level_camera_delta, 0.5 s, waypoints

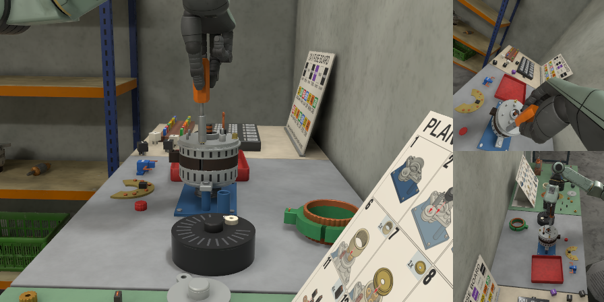R -43 66 800, 1 100 0, 25 0 97, 20, tips 19 36 148, 31 77 150, 8 73 149, -13 49 72. Base. Camera 323, 0 25 97, 100 -2 0

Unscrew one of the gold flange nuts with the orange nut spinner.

R500500500500491500511t500494500i500507500m500508500r500500502
